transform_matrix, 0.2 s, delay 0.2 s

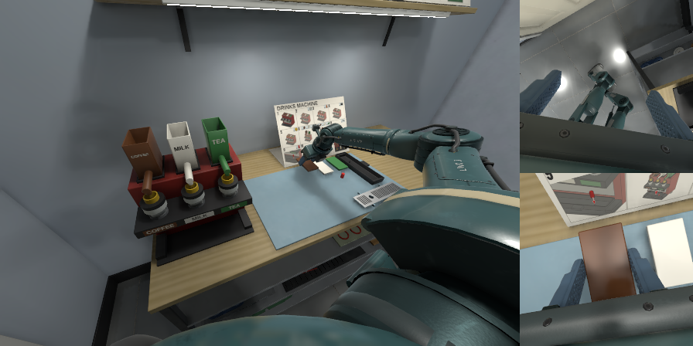R 533 -596 78, 49 -12 -87, -20 -98 3, 55. L 340 399 350, 0 -1 -100, 64 -76 1, 110. Base. Head -34 38. Camera 101 -49 528, 65 -44 -62, -56 -83 0
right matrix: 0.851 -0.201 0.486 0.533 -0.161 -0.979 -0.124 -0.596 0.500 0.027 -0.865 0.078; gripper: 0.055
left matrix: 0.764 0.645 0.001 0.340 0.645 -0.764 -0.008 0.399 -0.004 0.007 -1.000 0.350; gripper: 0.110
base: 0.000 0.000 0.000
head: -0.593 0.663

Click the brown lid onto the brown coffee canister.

right matrix: 0.851 -0.201 0.485 0.544 -0.160 -0.979 -0.125 -0.522 0.501 0.029 -0.865 0.154; gripper: 0.045
left matrix: 0.764 0.645 0.002 0.340 0.645 -0.764 -0.009 0.400 -0.004 0.008 -1.000 0.350
head: -0.591 0.662
